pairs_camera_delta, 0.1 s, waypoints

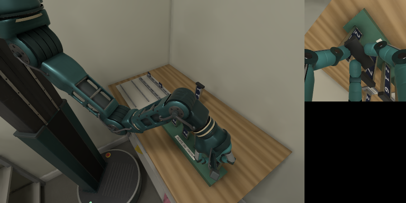R 201 178 470, 34 66 67, -71 -29 64, 19, tips 0 -17 150, 20 11 153, -12 7 149. Base. Camera 1551, -5 -72 -69

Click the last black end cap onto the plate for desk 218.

position x=+30 y=-15 z=+28 rotation rx=+0.4 ry=-2.8 rz=-2.2 grip=-15 thumb thumb_x=+0 thumb_y=+7 thumb_z=-3 index index_x=-18 index_y=-11 index_z=-10 middle middle_x=+8 middle_y=-4 middle_z=-5 | base forward=+0 left=+0 turn_left=+0.0
